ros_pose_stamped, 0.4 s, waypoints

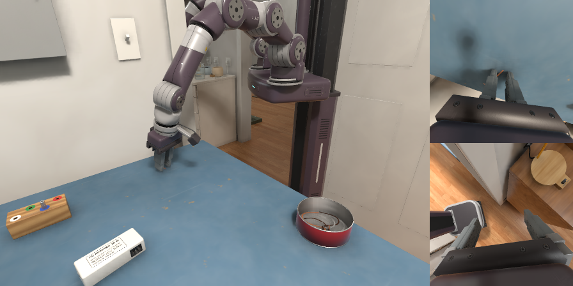R 513 -74 940, 5 42 -91, 100 -8 2, 94. L 500 434 801, 24 -20 -95, 59 80 -2, 22. Base. Camera 355 1081 1148, -2 -91 -41, -100 5 -5
right_pose: {position: {x: 0.5131, y: -0.0735, z: 0.9403}, orientation: {x: -0.716, y: -0.664, z: -0.166, w: 0.137}}
right_gripper: {position: 0.0940}
left_pose: {position: {x: 0.4997, y: 0.4341, z: 0.8008}, orientation: {x: 0.307, y: 0.939, z: -0.059, w: 0.145}}
left_gripper: {position: 0.0215}
base: {forward: 0.0000, left: 0.0000, turn_left: 0.000}

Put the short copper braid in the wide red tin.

right_pose: {position: {x: 0.5127, y: -0.0742, z: 0.9405}, orientation: {x: -0.716, y: -0.664, z: -0.165, w: 0.137}}
left_pose: {position: {x: 0.4994, y: 0.4343, z: 0.7926}, orientation: {x: 0.307, y: 0.938, z: -0.057, w: 0.148}}
left_gripper: {position: 0.0075}
